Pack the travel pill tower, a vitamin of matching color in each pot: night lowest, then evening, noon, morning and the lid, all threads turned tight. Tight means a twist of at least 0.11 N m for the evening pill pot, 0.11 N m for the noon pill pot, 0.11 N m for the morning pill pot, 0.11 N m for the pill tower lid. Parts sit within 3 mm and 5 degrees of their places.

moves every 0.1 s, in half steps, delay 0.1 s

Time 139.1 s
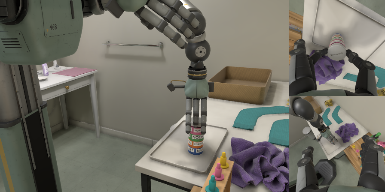C519 R511506382563566541548509413126t500425645i523574647m500574647r477574647e413484309 L540586434500600499500501600045t500532644i523415642m500470646r477416642e518480497

L500504504501386502500i500502501r500502501
L500504506499382503500i500504502r500500499e503530507
L498500507499384503500
L498500505501396502500i500503501r500501500
L497498503501418502500i500503501r500504502
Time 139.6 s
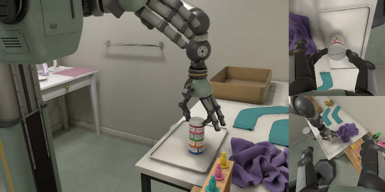C519 R511507382563566541548509413126t500425645i523574647m500574647r477574647e412483308 L540586434500600500412500548045t500532644i523418643m500470646r477418643e519488500

L497496503500444500500
L499492503500476500500i500503501
L499488503e502490493
L498484501498500501500e502478495
L496488501
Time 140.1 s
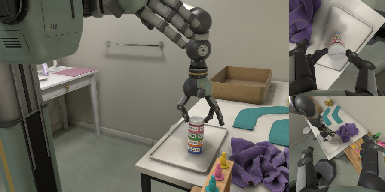C519 R511507382562566541548509413126t500425645i523574647m500574647r477574647e413483308 L540585434500600500401500517045t500532644i523422645m500470646r477422645e519488500

L497492503
hold
hold
hold
hold
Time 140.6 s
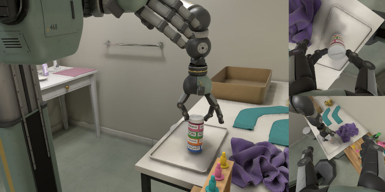C519 R511507382563566541548509413126t500425645i523574647m500574647r477574647e412483308 L540584434500600500401500517045t500532644i523422645m500470646r477422645e519487501

hold
hold
hold
L499502503
L499506503
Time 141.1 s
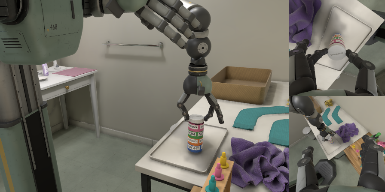C519 R511507382563566541548509413126t500425645i523574647m500574647r477574647e412483308 L540584434500600500401500517045t500532644i523422645m500470646r477422645e519487501

L498508501
L498506501
L497504503
L497504503
hold
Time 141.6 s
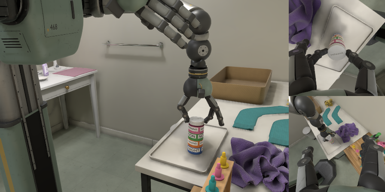C519 R511507382563566541548509413126t500425645i523574647m500574647r477574647e412483308 L540586434500600500401500517045t500532644i523422645m500470646r477422645e519488500

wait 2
Lt500480495m500530490
L497498503t500493499m500511498
Lt500501500m500500501
L497498503m500499500
Lt500501500
L499498503500504500500m500500499
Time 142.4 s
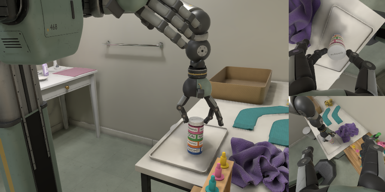C519 R511507382563566541548509413126t500425645i523574647m500574647r477574647e413483308 L540586434500600500401500517049t500534644i523422645m500467646r477422645e519488500

L498500501500526500500t500503500m500498500
L498502501500552500500t500507500i500492496m500493500r500492496
L497500503501580497500t500508500i500486493m500493500r500486492
L497498503501602497500t500505500i500482490m500495500r500484491e500472489
L498498501499610498500i500484490r500487491
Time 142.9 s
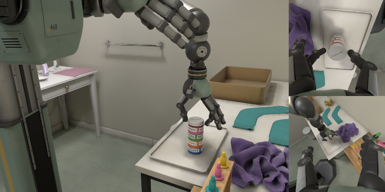C519 R511507382563566541548509413126t500425645i523574647m500574647r477574647e412483308 L540586434500600500427500568062t500541645i523410639m500461646r477410639e519485499

L498498501500610500500i500488491r500489491e497468486
L497498503502610499500r500495495
L497498503501612497500i500496496r500491493
L497498503499614498500i500497497e495468487
L497500503499612498500i500497497
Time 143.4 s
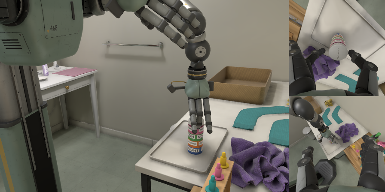C519 R511506382563566541548509413126t500425645i523574647m500574647r477574647e413483308 L540586434500600500523500597062t500541644i523401632m500461646r477401632e518476496

L497498503499610498500i500497498r500496496
L499498503501612497500r500498498e496488489
L499498503501610497500i500496497e498502490
L499500503499610498500i500498498
L499498503500592500500e500506496
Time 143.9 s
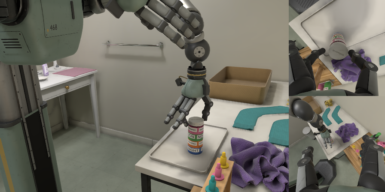C519 R511507382563566541548509413126t500425645i523574647m500574647r477574647e413483308 L540586434500600500596500529062t500541644i523397629m500461646r477399631e517472493

L499498503502568499500
L497500503499536498500i500498498
hold
L499498503500500500500
hold
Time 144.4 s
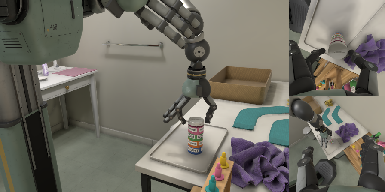C519 R511507382563566541548509413126t500425645i523574647m500574647r477574647e413483308 L540586434500600500600500497062t500541644i523399631m500461646r477399631e517472493

hold
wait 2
L500498506t500497500i500498498m500503500r500498498
L501498508t500495500m500505500
hold
L500498504t500495500m500505500
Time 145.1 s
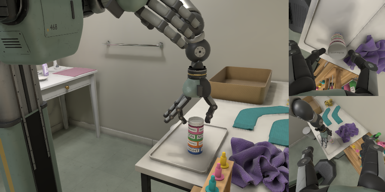C519 R511507382563566541548509413126t500425645i523574647m500574647r477574647e413483308 L540586435500600500600500498057t500538645i523400631m500464646r477400631e517472494

Lt500495500m500505500
Lm500505500
L499502503t500496500m500505500
L499508503m500506499r500498498
L499510503t500486497i500500499m500521494r500501500
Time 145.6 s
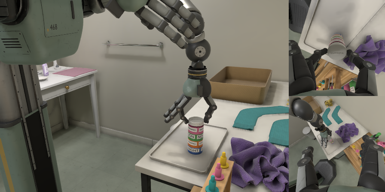C519 R511506382563566541548509413126t500425645i523574647m500574647r477574647e413483308 L540587435500600500600500498049t500534645i523400632m500468646r477400631e517472494

L499510503500496500500t500477494i500503503m500534488r500503503
L499506503500474500500t500474492i500506505m500537486r500506505
L499504503500448500500t500474492i500506505m500538486r500506504
L499504503498420501500i500506504r500506504
L499504503499398503500i500505503r500505503
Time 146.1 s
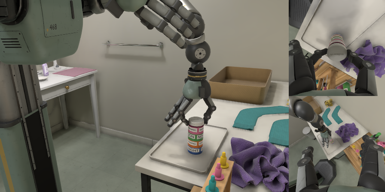C519 R511506382563566541548509413126t500425645i523574647m500574647r477574647e413483308 L540588435500600500597500524045t500532644i523406637m500470645r477407637e518476496

L500504504499388503500i500504502r500507504e504534511
L500504504501384502500i500506503m500538485r500507504
L500504504501386502500i500507504r500507504
L500504504499386503500i500507504r500506503
L500504504498386501500i500507504r500505502e501528508
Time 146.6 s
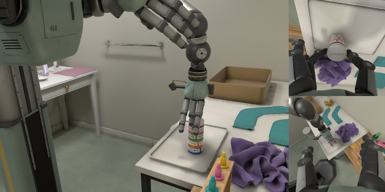C519 R511506382563566541548509413126t500425645i523574647m500574647r477574647e413484309 L540588435500600500529500596045t500532644i523415642m500470646r477416642e519485499

L500504504501384502500
L497504503499386503500r500504502e501512497
L497504503499386503500e499504498
L497504503499386503500e499506498
L497504503498390501500
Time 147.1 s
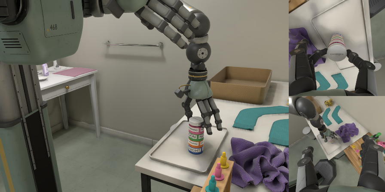C519 R511507382563566541548509413126t500425645i523574647m500574647r477574647e413483308 L540588435500600500431500572045t500532644i523421645m500470646r477422645e519488500

L498504505500406500500
L498504505501430502500
L498504505501460502500
L499502503500486500500
hold
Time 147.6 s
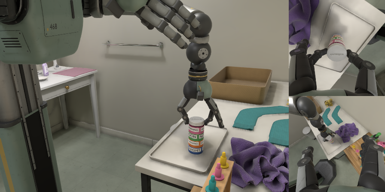C519 R511507382563566541548509413126t500425645i523574647m500574647r477574647e412483308 L540588435500600500401500517045t500532644i523421645m500470646r477423645e519492501

L497504503
L497502503
L497500503
L499496503e500494496
L499490503e500488496
L497486503
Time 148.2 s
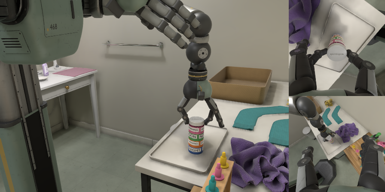C519 R511507382562566541548509413126t500425645i523574647m500574647r477574647e413484309 L540587435500600500401500517045t500532644i523421645m500470646r477423645e519490501

L497488503
L497490503
L499492503
hold
hold
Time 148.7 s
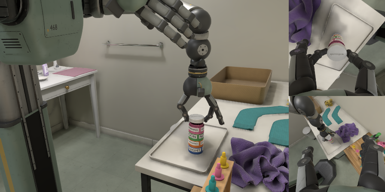C519 R511506382563566541548509413126t500425645i523574647m500574647r477574647e413483308 L540585435500600500401500517045t500532644i523421645m500470646r477423645e519489501

hold
hold
L500484513492504501500
L505472526484506504500
L511472545474510505500
L513478557466512506500
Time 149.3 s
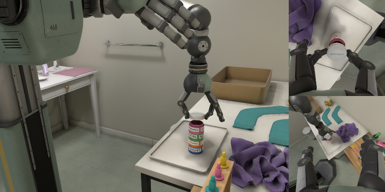C519 R511507382563566541548509413126t500425645i523574647m500574647r477574647e413483308 L541582438498600492402500520045t500532644i523421645m500470646r477423645e519488514

L513486551469512508500
L508494531479508506500
L500500513490504502500
L499500503
hold
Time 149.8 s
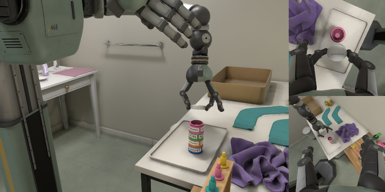C519 R511506383563566541548509413126t500425645i523574647m500574647r477574647e412483309 L543580447493596473404500527045t500532644i523421645m500470646r477423645e517491530

hold
hold
hold
hold
hold
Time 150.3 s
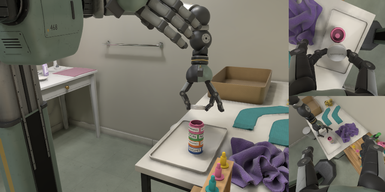C519 R511506382563566541548509413126t500425645i523574647m500574647r477574647e412483308 L543580446493596473404500527045t500532644i523421645m500470646r477423645e517491530

L500488504500522494500
L500478506499548485500e502470495
L502478512500574478500
L506484517503594473500
L510492522505604473500
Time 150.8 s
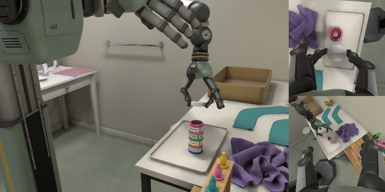C519 R511506382563566541548509413126t500425645i523574647m500574647r477574647e412483308 L544576448493597476424511565045t500532644i523421645m500470646r477423645e517484529

L513498523505608473500e502462482
L514500525505610474500
L512500527509608478500
L512504527509608479500
L512512525509606484500e501474474
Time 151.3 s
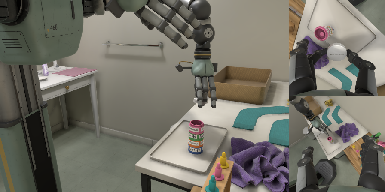C519 R511506382563566541548509413126t500425645i523574647m500574647r477574647e412483308 L548576455496599487518514597045t500532644i523421645m500470646r477423645e517475524

L512528527510608486500e502478465
L514548527510610486500e505498462
L512566521508608488500e508528469
L509578518508606493500e509550473
L506580515507586495500e508558476
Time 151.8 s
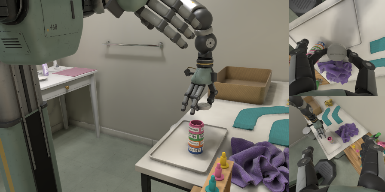C519 R511507382563566541548509413126t500425645i523574647m500574647r477574647e412484308 L552588461499600497594502535045t500532644i523421645m500470646r477423645e519477516

L504578509505562496500e506560476
L500572504501532497500e504558482
L497566503e501554485
L499548503e499536485
L498530501499500498500
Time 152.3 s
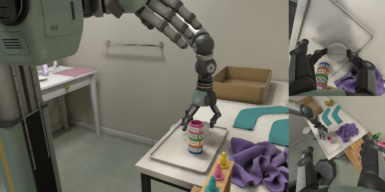C519 R511506382563566541548509413126t500425645i523574647m500574647r477574647e412483308 L553608463499600500600501497045t500532644i523421645m500470646r477423645e519491512

L496518501
L499512503
L499508503
L499506503
L499506503
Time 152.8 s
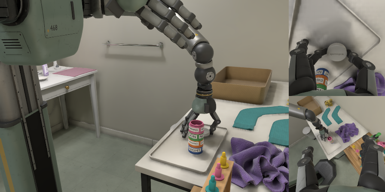C519 R511506382563566541548509413126t500425645i523574647m500574647r477574647e413484309 L553613463500600500600500497045t500532644i523421645m500470646r477423645e519493511

L497504503
L497506503
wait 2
L497502503t500487497m500520495
L497500503t500499500m500501500
Lt500501500m500499500
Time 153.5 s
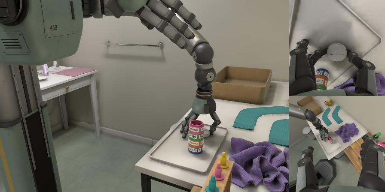C519 R511507382563566541548509413126t500425645i523574647m500574647r477574647e413484309 L553613463500600500600500497045t500533644i523421645m500470646r477423645e519493511

L495498504
Lt500500499m500499500
Lt500501500
L498496501t500504500i500498499m500496500r500498499
L498492501500504500500t500509500i500488493m500490500r500487493
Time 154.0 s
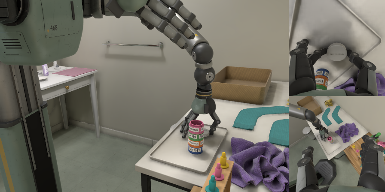C519 R511506382563566541548509413126t500425645i523574647m500574647r477574647e413484308 L553613463500600500600500497050t500535644i523421645m500467646r477423645e519493511

L497478499500522500500t500513500i500483489m500487500r500486492e501496502
L495462493500546500500t500510501i500483489m500490501r500486492e501484502
L490436485499572498500i500487491r500487491e502450495
Re504502500 L484416474499594498500t500502500i500492493r500489492e501434491
L481408467501602497500i500495496r500491493e498434488
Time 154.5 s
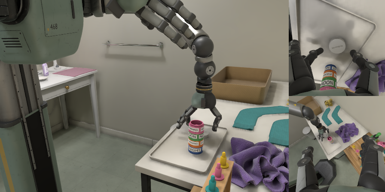C519 R511506382563566541548509413126t500425645i523574647m500574647r477574647e412482308 L552602460500600500590500456075t500547645i523401632m500455647r477405635e519483512

L477412462502604499500e495440481
L480426458502604499500i500496497e495454476
L478454459500602500500i500498498r500499499
L476480460500602500500e496482461
L478492459499604498500i500499499e496492456
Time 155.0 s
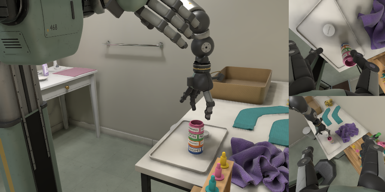C519 R511506382563566541548509413126t500425645i523574647m500574647r477574647e413483308 L547584449500600500513500401075t500546645i523399630m500454647r477398630e518471505

L476500460499604498500i500498498e496498456
L478498459499606498500i500497497r500498498e497502463
L480498465499606498500
L484498474501598497500
L489498481501582497500
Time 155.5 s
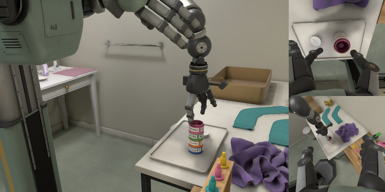C519 R511507382562566541548509413126t500425645i523574647m500574647r477574647e413483308 L541584438500600500425500434075t500547645i523399631m500454647r477399631e516468495

L492500490500560500500
L495498498498532501500
hold
L499500503500500500500
L499500503
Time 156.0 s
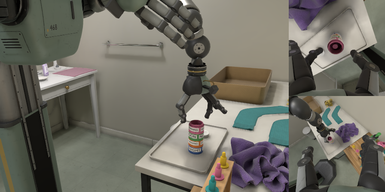C519 R511507382563566541548509413126t500425645i523574647m500574647r477574647e413483309 L540584435500600500406500466075t500547645i523399631m500454647r477399631e515467492

hold
hold
hold
hold
L500510504t500496500i500498498m500503500r500498498
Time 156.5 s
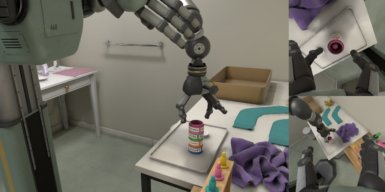C519 R511507382563566541548509413126t500425645i523574647m500574647r477574647e413483308 L540584435500600500406500466075t500547645i523399631m500454647r477399631e515467492

L502522506t500495500m500505500
L501526504
L501524502t500495500m500505500r500498498
L499520503t500495500m500505500
L499512503t500495500m500505500
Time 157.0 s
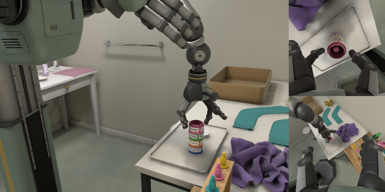C519 R511507382563566541548509413126t500425645i523574647m500574647r477574647e413483309 L541590436500600500406500466063t500541645i523400632m500460647r477400631e516471491

L499504503t500495500m500505500
Lt500495500m500505500
Lt500495500m500505500
Lt500495500m500505500
Lt500495500m500505500
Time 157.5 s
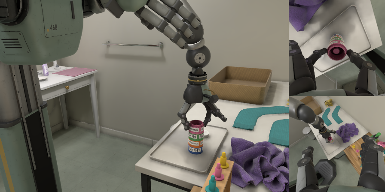C519 R511507382563566541548509413126t500425645i523574647m500574647r477574647e413483308 L541591436500600500406500466049t500534645i523400632m500467647r477400631e516472491

L499500503t500499500m500505500
L499506503t500495499i500498498m500508498r500498498
L499512503t500485496i500501500m500523493r500501501
L497516503t500476493i500503503m500535487r500504503
L497518503t500474492i500505504m500537485r500506505
L497518503500494500500t500474492i500505504m500537485r500507505
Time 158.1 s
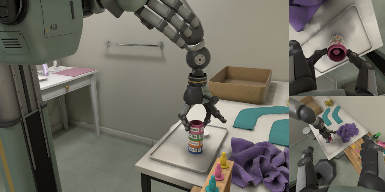C519 R511506382563566541548509413126t500425645i523574647m500574647r477574647e413483309 L541592436500600500406500466045t500532644i523404635m500470646r477402634e516473491

L497520503500484500500i500505504r500506505
L500518504501466502500i500505503r500506504
L498518505501444502500r500506504
L498518505501416502500i500503502
L496516506499394503500i500505503r500505503
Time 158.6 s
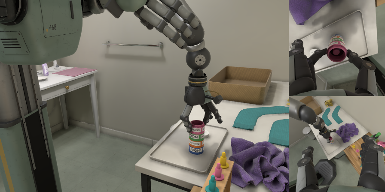C519 R511507382563566541548509413126t500425645i523574647m500574647r477574647e413484309 L541593435501600500422500437044t500532644i523411639m500470645r477411640e517477493

L496516508499384503500i500506504
L497516508500384504500i500504502
L496514506500386504500i500502501r500503501
L496512506499384503500
L496510506499384503500i500502501r500503501
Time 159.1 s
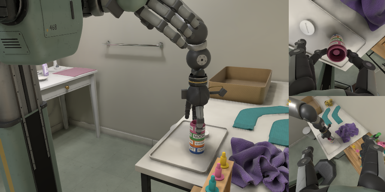C519 R511506382563566541548509413126t500425645i523574647m500574647r477574647e413484309 L541593436501600500517499401044t500532644i523416643m500470645r477416643e519486498

L495510504499384503500r500504502
L497508503499384503500
L498508505499382503500i500502501r500504502e500532500
L498508505499386503500
L497508503499386503500e498520501
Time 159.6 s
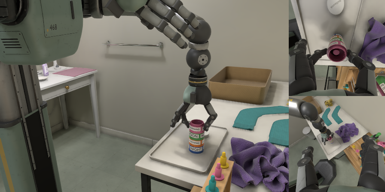C519 R511506382563566541548509413126t500425645i523574647m500574647r477574647e413483308 L541593436500600500595500468044t500532644i523418644m500470645r477421645e519494501

L497508503499384503500e498514501
L498508505499384503500e500506496
L498508505499384503500e499506498
L498508505501384502500e499504492
L498508505499382503500e501504491
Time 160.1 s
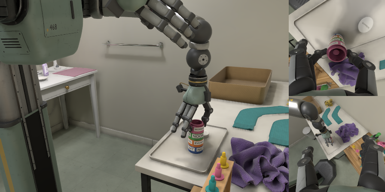C519 R511506382563566541548509413126t500425645i523574647m500574647r477574647e413483309 L541593435500600499573500568044t500532644i523419644m500470645r477422645e519494501

L497506503499384503500e499504496
L496506506499384503500e500502496
L495508504499384503500e501492491
L497506503499386503500e500492494
L496506501497386503500e500506500
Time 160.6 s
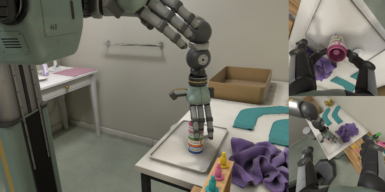C519 R511506382563566541548509413126t500425645i523574647m500574647r477574647e413484309 L541593436500600501473500596044t500532644i523419644m500470645r477422645e519492500

L496506501496384501500e501504497
L497506503498386501500
L499506503498408501500
L499506503498430501500e499518503
L499506503500460500500
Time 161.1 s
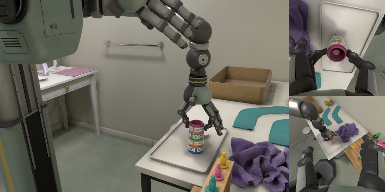C519 R511507382563566541548509413126t500425645i523574647m500574647r477574647e413483309 L541593436500600500406500534044t500532644i523419644m500470645r477422645e519495501

L497506503
hold
hold
L497502503t500487497m500520495
L497500503t500501500m500501500
L497500503m500499500
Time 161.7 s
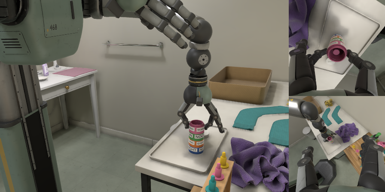C519 R511506382563566541548509413126t500425645i523574647m500574647r477574647e413484309 L541592436500600500403500523045t500532644i523419644m500470646r477422645e519495501

L497498503t500501500
Lt500501500
L499498503t500501500m500501500
L499496503t500505500i500499499m500497500r500498499
L499492503t500510500i500489493m500491500r500487493
L499482503t500514501i500484490m500486500r500482489
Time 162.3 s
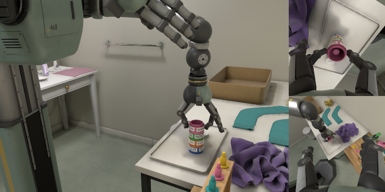C519 R511506382563566541548509413126t500425645i523574647m500574647r477574647e413483308 L541592436500600500403500523055t500537644i523417643m500465646r477419644e519494501

L499470503t500510501i500487491m500490501r500481488e501472497
L502468512500498500500i500488491r500487491e500464506
L507476525500494500500r500492493e502478516
L518496549498492501500i500494495e503496537
L530514568498490501500i500497497r500498498e501502549
